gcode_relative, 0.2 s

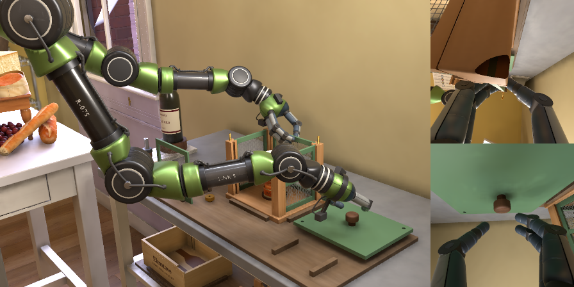R 672 -515 96, 73 17 -66, -22 98 0, 43, tips 0 -31 145, 12 30 147, -12 30 147. L 731 -238 179, -9 -77 -63, 100 -7 -6, 4, tips 0 11 144, 12 -9 146, -12 -10 147. Base. Camera -236 -1290 688, 52 78 -34, 82 -57 -6

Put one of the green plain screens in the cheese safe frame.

T1 G91 G1 X0.6 Y0.3 Z-0.1 A0.0 B0.0 C0.0 S43.6
T2 G91 G1 X0.5 Y-0.2 Z-0.4 A0.0 B0.0 C0.0 S9.4
T2 M100 (thumb) 0.0 2.2 0.2
T2 M100 (index) 0.0 -3.1 0.2
T2 M100 (middle) 0.0 -3.1 0.2
